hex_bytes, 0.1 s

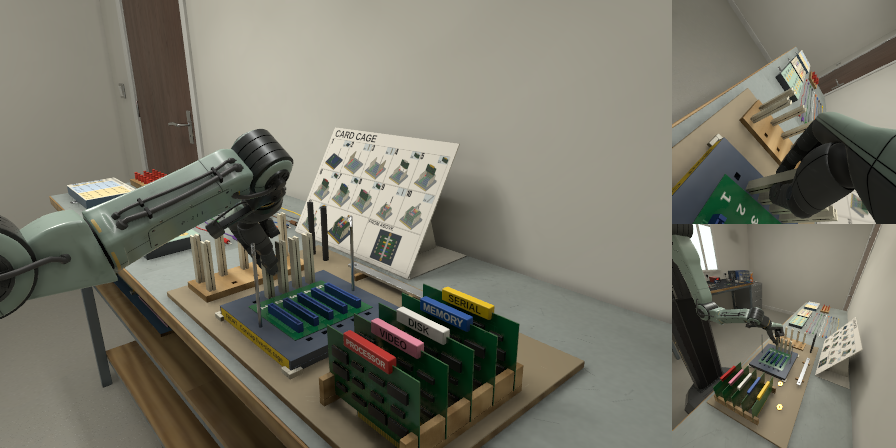R -137 344 829, 25 93 26, -58 -7 81, 2, tips 20 41 149, 22 70 150, 8 54 76, -13 50 70. Base. Camera 447, -1 32 95, 100 4 0

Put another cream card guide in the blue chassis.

800800800800800800FFF800800800800800800800800800800800800800800800
